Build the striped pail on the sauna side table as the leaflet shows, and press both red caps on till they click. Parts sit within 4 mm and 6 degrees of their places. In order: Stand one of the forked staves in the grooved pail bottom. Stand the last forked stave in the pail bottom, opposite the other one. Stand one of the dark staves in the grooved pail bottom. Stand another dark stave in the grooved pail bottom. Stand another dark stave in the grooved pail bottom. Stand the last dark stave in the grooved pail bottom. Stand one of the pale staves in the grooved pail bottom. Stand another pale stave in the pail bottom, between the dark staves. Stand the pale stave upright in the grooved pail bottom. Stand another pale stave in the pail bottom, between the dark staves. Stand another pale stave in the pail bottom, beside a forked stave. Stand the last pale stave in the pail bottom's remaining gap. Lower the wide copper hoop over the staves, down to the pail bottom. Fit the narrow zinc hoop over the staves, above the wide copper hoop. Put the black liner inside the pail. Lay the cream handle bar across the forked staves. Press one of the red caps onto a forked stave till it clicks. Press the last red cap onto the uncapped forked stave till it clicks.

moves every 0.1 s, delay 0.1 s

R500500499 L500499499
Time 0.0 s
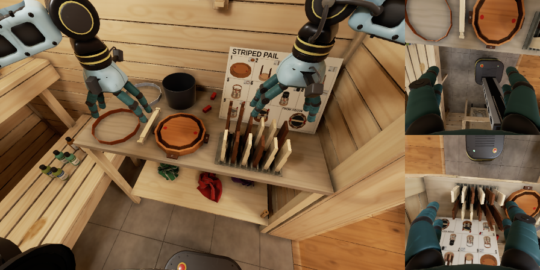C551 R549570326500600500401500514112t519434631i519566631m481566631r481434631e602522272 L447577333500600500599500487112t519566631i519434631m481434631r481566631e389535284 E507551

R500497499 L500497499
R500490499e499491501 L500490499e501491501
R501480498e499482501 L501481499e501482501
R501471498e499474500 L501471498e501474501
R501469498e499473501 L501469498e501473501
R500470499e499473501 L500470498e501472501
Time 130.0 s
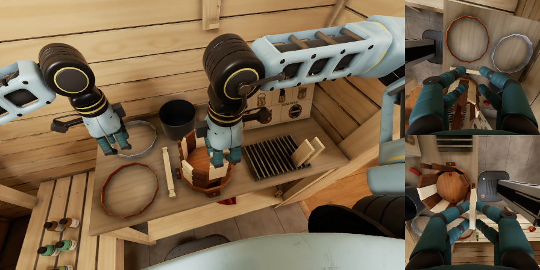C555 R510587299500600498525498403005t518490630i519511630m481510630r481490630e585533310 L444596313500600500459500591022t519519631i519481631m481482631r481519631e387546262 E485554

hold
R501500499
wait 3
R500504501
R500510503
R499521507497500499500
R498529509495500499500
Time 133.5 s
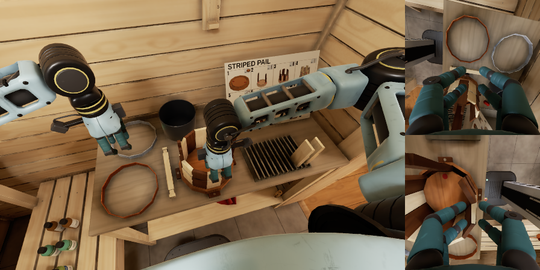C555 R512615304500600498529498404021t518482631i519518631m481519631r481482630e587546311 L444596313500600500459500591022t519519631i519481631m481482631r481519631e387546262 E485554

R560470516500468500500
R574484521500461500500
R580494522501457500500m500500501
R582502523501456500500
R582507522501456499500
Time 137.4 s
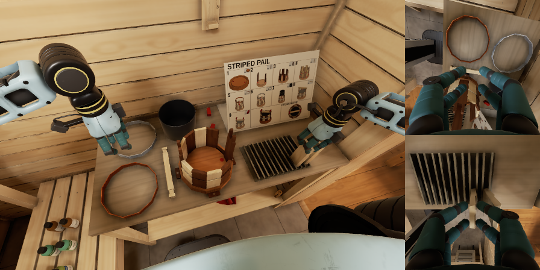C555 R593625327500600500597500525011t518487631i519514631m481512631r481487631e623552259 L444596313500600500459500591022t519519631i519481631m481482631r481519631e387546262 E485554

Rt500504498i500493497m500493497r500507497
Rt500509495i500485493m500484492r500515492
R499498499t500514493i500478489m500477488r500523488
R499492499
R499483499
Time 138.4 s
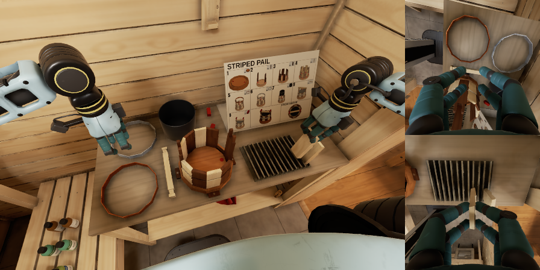C555 R586606331500600500595500530005t518489629i519510630m481510630r481489630e622551264 L444596313500600500459500591022t519519631i519481631m481482631r481519631e387546263 E485554

R432464529500485500500
R426471526500484500500e471482564
R422474521500483500500e465478562
R421475513501483500500e461479557
R421476506501484500500e458481551
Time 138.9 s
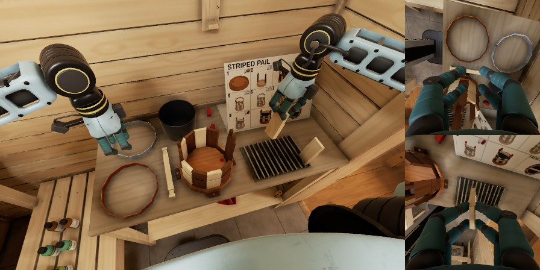C555 R553592342502600500585499553005t518490629i519510630m481510630r481489630e611543290 L444596313500600500459500591022t519519631i519481631m481482631r481519631e387546262 E485554

R427478500501485500500e458483543
R433481496501486501500e459484536
R440484494500488501500e461487530
R446488493500489501500e463488525
R460497495500492501500
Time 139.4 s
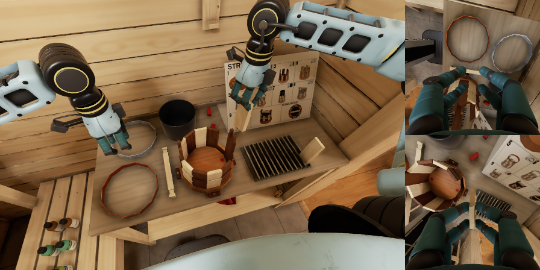C555 R528586341502600500574498567005t518490629i519510630m481510630r481489630e594537305 L444596313500600500459500591022t519519631i519481631m481482631r481519631e387546262 E485554

R475504496501495501500
R489506498
R497504498
hold
hold
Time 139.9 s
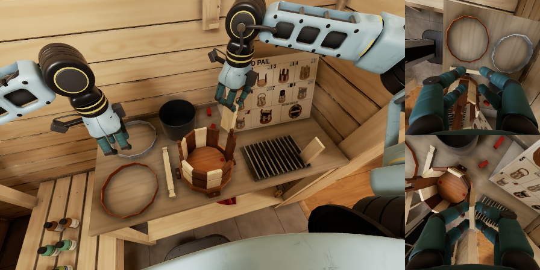C555 R521587341501600501571498570005t518490629i519510630m481510630r481489630e590536308 L444596313500600500459500591022t519519631i519481631m481482631r481519631e387546262 E485554

hold
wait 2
R501499499
R502499499
hold
hold
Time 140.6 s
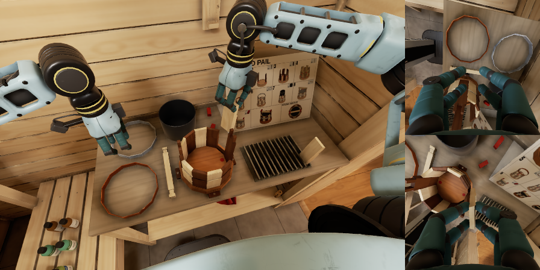C555 R522587341501600501571498570005t518490629i519510630m481510630r481489630e591536308 L444596313500600500459500591022t519519631i519481631m481482631r481519631e387546262 E485554

Rt500512495m500478488
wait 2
R499505498
R499511497
R496521494502500498500
R494528492504500496500
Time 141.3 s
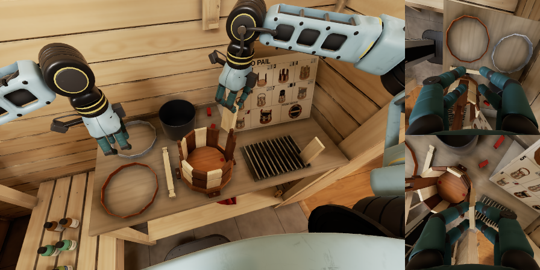C555 R522589341501600501571498570005t518489630i519510630m481510630r481489630e590537308 L444596313500600500459500591022t519519631i519481631m481482631r481519631e387546262 E485554

R492535490504500496500
R493536492
R496535494500500500500
R498532497498500503500
R500530498497500504500
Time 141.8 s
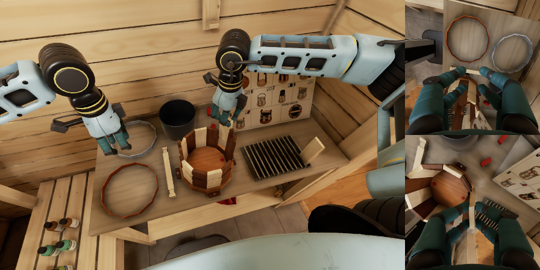C555 R519604338505600504571493570005t518489630i519510630m481510630r481489630e588542310 L444596313500600500459500591022t519519631i519481631m481482631r481519631e387546262 E485554

R501529498497500503500
R501527499
R500526499
R500525499500499501500
R500523498e498506501
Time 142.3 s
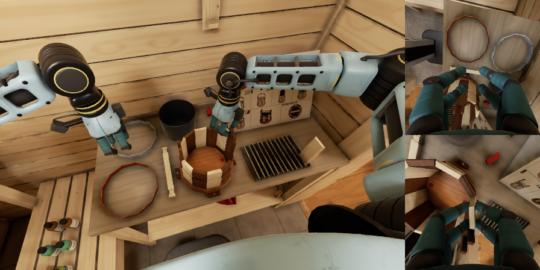C555 R519616338502600501571498570005t518489630i519510630m481510630r481489630e588547310 L444596313500600500459500591022t519519631i519481631m481482631r481519631e387546262 E485554

R500520498
R500515499
R500509499
hold
hold
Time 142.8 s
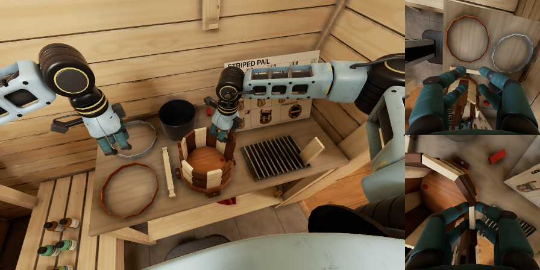C555 R519623338501600501571498571005t518489630i519510630m481510630r481489630e588549311 L444596313500600500459500591022t519519631i519481631m481482631r481519631e387546262 E485554

hold
R500500499t500509497i500485493m500483492r500517492
R500501499t500503499i500495498m500494498r500506498
R500500499t500499500i500501500m500501500r500499500
R500498499t500497500i500503500m500503500r500497500
R500492499t500496500i500504500m500504500r500496500
R500483499
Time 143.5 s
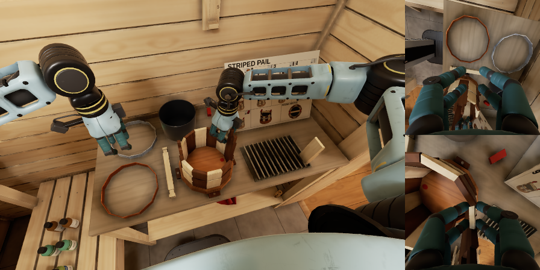C555 R519622338501600501571498571012t518486630i519514630m481514631r481486631e588549310 L444596313500600500459500591022t519519631i519481631m481482631r481519631e387546262 E485554

R500467499t500498500i500503500m500504500r500496500
R501451499t500498500i500503500
R503435499500501500500t500497500m500503500r500497500
R508427498500502500500t500497501i500502501
R525431496499505500500i500502501
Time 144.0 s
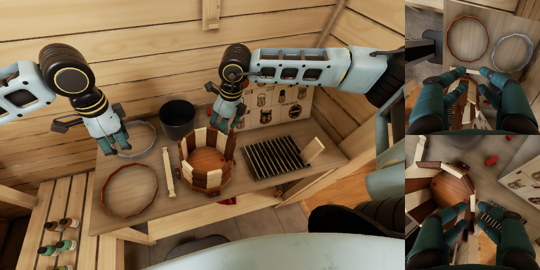C555 R520599338501600502572498570020t518482631i519518631m481518631r481482631e591542309 L444596313500600500459500591022t519519631i519481631m481482631r481519631e387546262 E485554

R545444495499508499500e533484475
R565468493499511499500m500501500
R576489492499513500500
R581506492499515500500
R582514492499515500500
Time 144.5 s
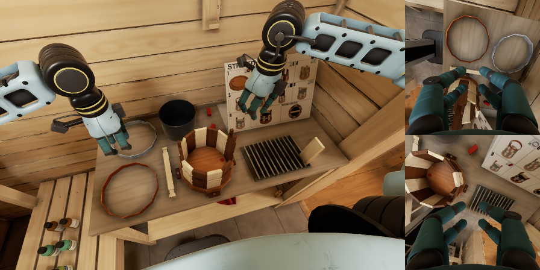C555 R545589336500600501581499558021t518481631i519518631m481519631r481482631e608542293 L444596313500600500459500591022t519519631i519481631m481482631r481519631e387546262 E485554

R582517492499515499500
R582518491499515499500
R581518491499515499500
R581520491499515499500
R578526491499514499500e511515454
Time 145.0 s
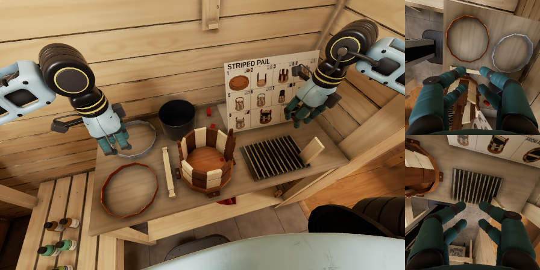C555 R578597333499600500592501539021t518481631i519519631m481519631r481482631e621549269 L444596313500600500459500591022t519519631i519481631m481482631r481519631e387546262 E485554

R574533492499513499500
R559543493500511499500
R543548495500508499500
R524542496
R511531497
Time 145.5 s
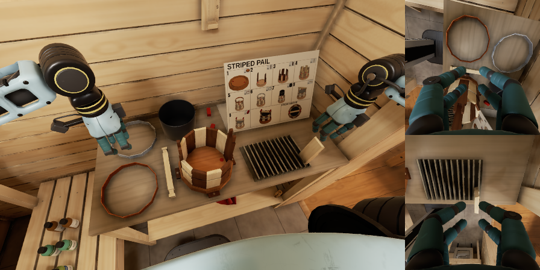C555 R602614331499600499597501526021t518481631i519519631m481519631r481482631e623553257 L444596313500600500459500591022t519519631i519481631m481482631r481519631e386546262 E485554

R503517498
R501508498
hold
hold
hold
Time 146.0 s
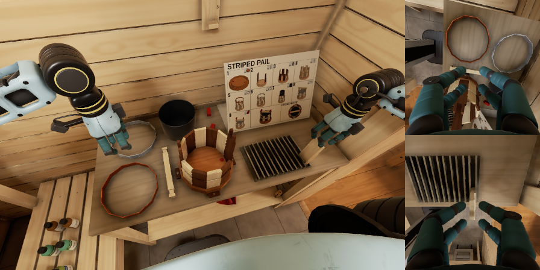C555 R603618330500600500597500525021t518481631i519519631m481519631r481482631e623553257 L444596313500600500459500591022t519519631i519481631m481482631r481519631e387546262 E485554

hold
hold
hold
R498498499
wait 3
R499505498
R499511498
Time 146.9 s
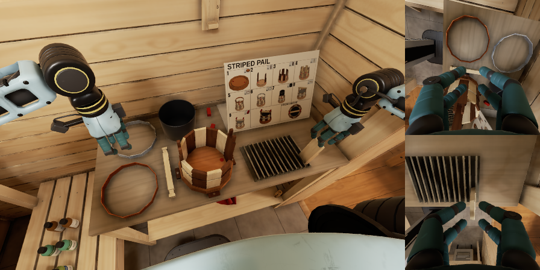C555 R602618330500600500597500525021t518481631i519519631m481519631r481482631e623553257 L444596313500600500459500591022t519519631i519481631m481482631r481519631e387546262 E485554

R499516498
R499516498
R499511498
R499505498
hold
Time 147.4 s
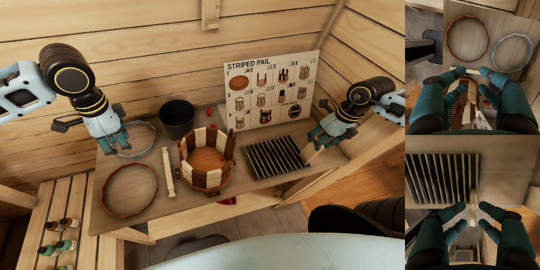C555 R602624330500600500597500525021t518481631i519519631m481519631r481482631e623552258 L444596313500600500459500591022t519519631i519481631m481482631r481519631e387546262 E485554

hold
R500500499t500505500i500495500m500496500r500504500
hold
R499501499t500505500i500495500m500496500
R499500499t500505500i500495500m500496500r500504500
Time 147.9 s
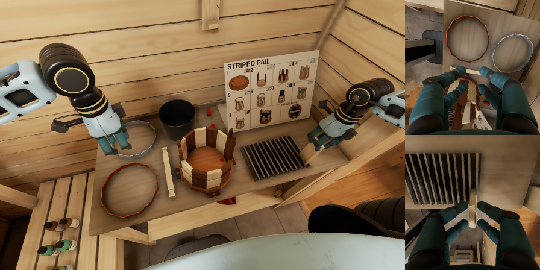C555 R602625330500600500597500525012t518486631i519514631m481515631r481485631e623552258 L444596313500600500459500591022t519519631i519481631m481482631r481519631e387546262 E485554

Rt500505500i500495500m500496500r500504500
Rm500496500r500504500
Rt500501499i500498499m500498500r500502500
R499498499t500506497i500489495m500492497r500508497
R499493499t500512495i500481491m500484493r500515493
R498484499500501500500t500515493i500477488m500480489r500520489e500504497
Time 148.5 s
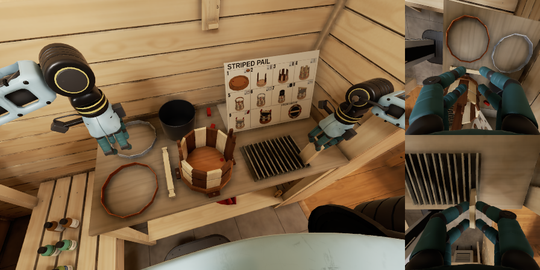C555 R602625330500600500597500525006t518489631i519511631m481512631r481489631e623552258 L444596313500600500459500591022t519519631i519481631m481482631r481519631e387546262 E485554

R494469498500502500500t500515493i500477488m500479489r500520489
R487457496500503500500
R471450493500506499500
R454449490500509499500i500476487
R439454488500512499500
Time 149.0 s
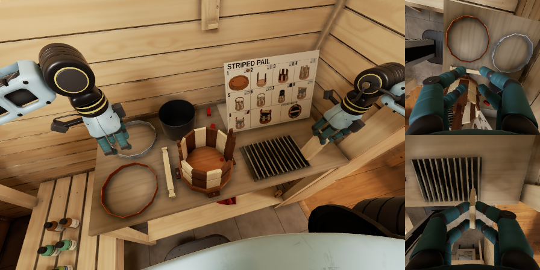C555 R596610329500600500598500521005t518490630i519511631m481511630r481490630e623553257 L444596313500600500459500591022t519519631i519481631m481482631r481519631e387546262 E485554

R431461486499513500500
R426468485499514500500
R425472484499515500500
R424475484499515500500
R424477483499515500500
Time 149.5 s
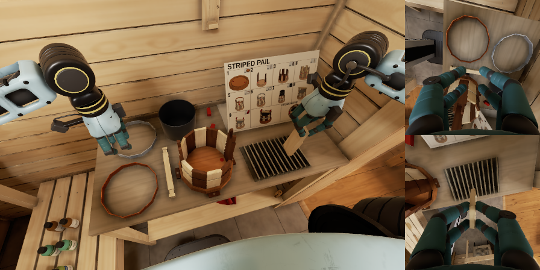C555 R568595324502600501600498501005t518490630i519511631m481511630r481490630e620548272 L444596313500600500459500591022t519519631i519481631m481482631r481519631e387546262 E485554

R423479484500515501500e470478557
R424480484500515501500e463474557
R429482485500515501500e460473552
R438486486499513500500e459476545
R456495489499509501500
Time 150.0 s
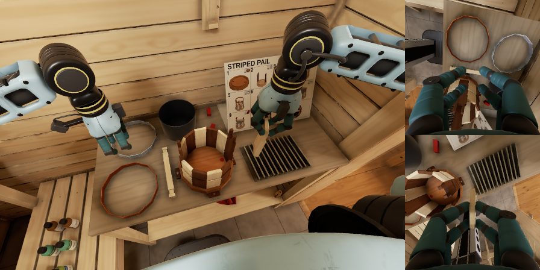C555 R537586318502600500598498480005t518490630i519511631m481511630r481490630e606538295 L444596313500600500459500591022t519519631i519481631m481482631r481519631e387546262 E485554

R474504493499505501500
R489506496
R497504497500501501500
hold
hold
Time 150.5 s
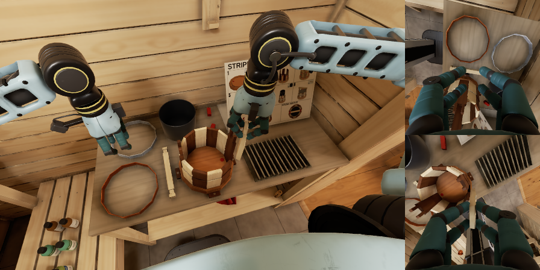C555 R528587316502600499596498474005t518490630i519511631m481511630r481490630e601537299 L444596313500600500459500591022t519519631i519481631m481482631r481519631e387546262 E485554

hold
R498504500
R497511501
R494521502499500497500
R490529502499500495500
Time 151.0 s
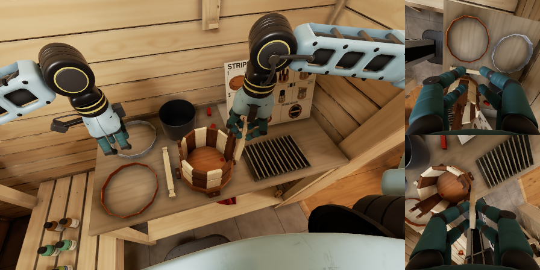C555 R528589317502600499596498473005t518490630i519511631m481511630r481490630e601538301 L444596313500600500459500591022t519519631i519481631m481482631r481519631e387546262 E485554

R489534502499500495500
R490536501
R494534500501500501500
R498532499501500504500
R500530498502500505500
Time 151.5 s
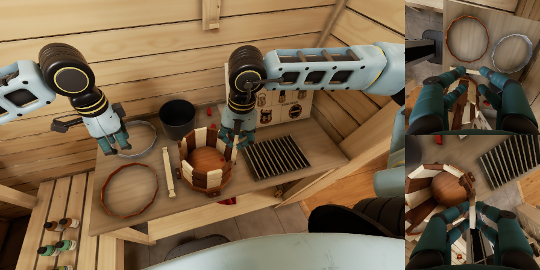C555 R524605318506600498596494473005t518490630i519511631m481511630r481490630e596542305 L444596313500600500459500591022t519519631i519481631m481482631r481519631e387546262 E485554

R501529498
R501528499501500503500e502508499
R500527499
R500525499
R500523499
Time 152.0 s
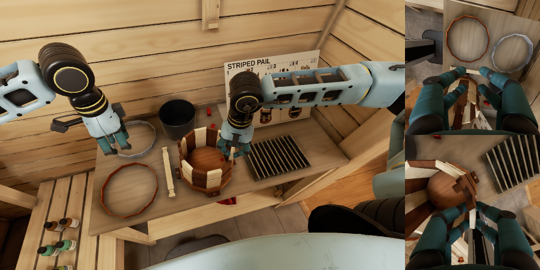C555 R524617318502600499596498473005t518490630i519511631m481511630r481490630e597546305 L444596313500600500459500591022t519519631i519481631m481482631r481519631e387546262 E485554

R500519499
R501515499
R500509499
R500504499
hold
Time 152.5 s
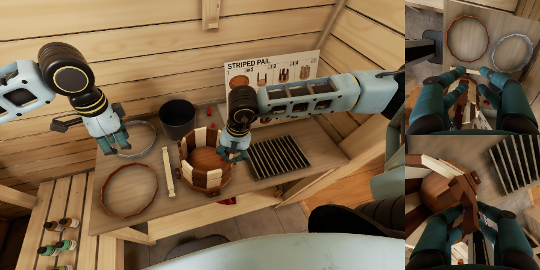C555 R524623318502600499596498473005t518490630i519511631m481511630r481490630e596548305 L444596313500600500459500591022t519519631i519481631m481482631r481519631e387546262 E485554

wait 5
R501500499
hold
hold
R500499499
hold
hold
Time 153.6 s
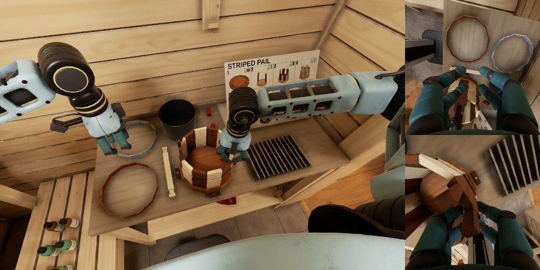C555 R524623318501600499596498473005t518489631i519511631m481511630r481489630e596548305 L444596313500600500459500591022t519519631i519481631m481482631r481519631e387546262 E485554

R500500499t500507497i500487494m500489495r500510495
R500501499t500501500i500501500m500500501r500499500
R500500499t500498500i500502500m500502500r500498500
R500498499t500496500i500504500m500504500r500496500
R500493499t500493500i500506500m500506500r500494500
R500484499t500493500i500506500m500507500r500493501
R500467499t500496500i500504500m500504500r500496501
R500451499m500502500
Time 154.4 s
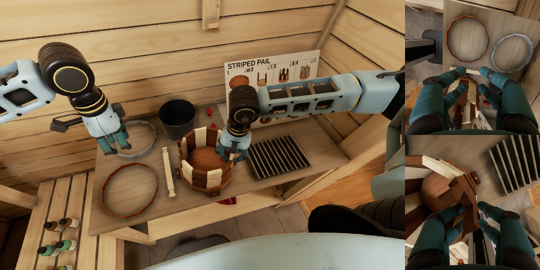C555 R524620318501600499596498473020t518482631i519518631m481518631r481482631e597547305 L444596313500600500459500591022t519519631i519481631m481482631r481519631e387546262 E485554

R501435500500501500500
R505426502500504499500e505473493
R514425509500512500500e510475488
R527430517500522500500e514479483
R542445528500534500500
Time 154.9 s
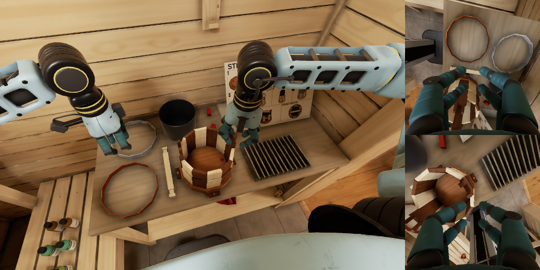C555 R527593320501600500594499466021t518481631i519519631m481519631r481481631e601538300 L444596313500600500459500591022t519519631i519481631m481482631r481519631e387546262 E485554

R554460536500544500500
R559475540500548500500
R559484540500548500500
R555489537500545499500
R549491533500541499500
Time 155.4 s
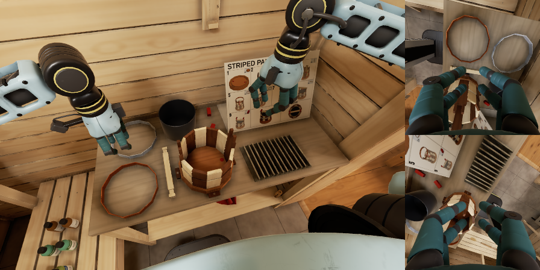C555 R548578335499600499557500418021t518481631i519519631m481519631r481481631e610539290 L444596313500600500459500591022t519519631i519481631m481482631r481519631e387546262 E485554

R535498523501530499500
R521504513501518499500
R510506505501509499500
hold
hold
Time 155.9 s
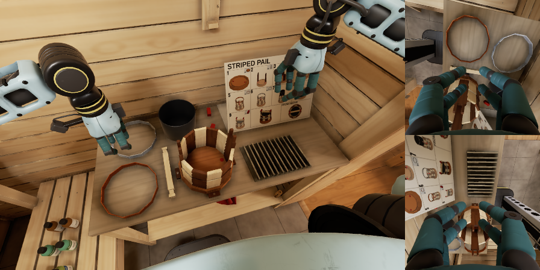C555 R561579343499600500526500403021t518481631i519519631m481519631r481481631e612541288 L444596313500600500459500591022t519519631i519481631m481482631r481519631e387546262 E485554

hold
hold
R499503499e499501501 L500504498e501503501
R499511499e499508501 L500511498e501510501
R499520499e499517501 L500520499e501518501
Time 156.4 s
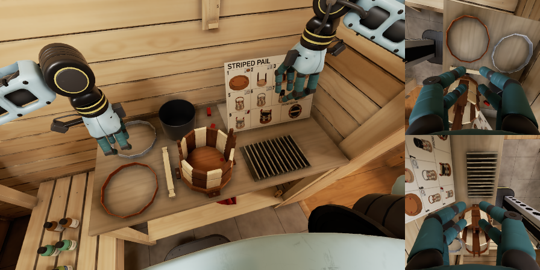C555 R561579343500600500525500403021t518481631i519519631m481519631r481481631e612540288 L444596313500600500459500591022t519519631i519481631m481482631r481519631e387546262 E485554

R500528499e499525501 L499528499e501526501
R500532499e500529501 L499532499e501529500
R500529499e500527501 L499529499e501528500
R500524498e499524501 L499524499e501524501
R500523498e499524501 L500524498e501525501
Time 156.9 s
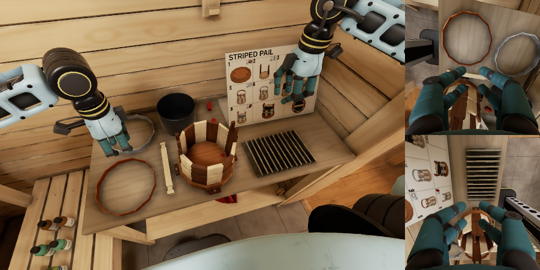C555 R561581343500600500525500403021t518481631i519519631m481519631r481481631e612541288 L444598313500600500459500591022t519519631i519481631m481482631r481519631e387546262 E485554

R499525498e499526501 L500526498e501527501
R499526499e499527502 L500527498e501528501
R499523499e498524501 L499524499e501526501
R500517499e498522502 L499517499e501521501
hold
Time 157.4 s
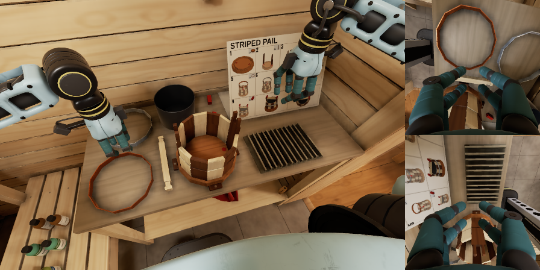C555 R561580343500600500525500403021t518481631i519519631m481519631r481481631e612540288 L444597313500600500459500591022t519519631i519481631m481482631r481519631e387546262 E485554

hold
hold
hold
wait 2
Lt500508502i500492502m500491502r500508502
Lt500532503i500468503m500468503r500532503
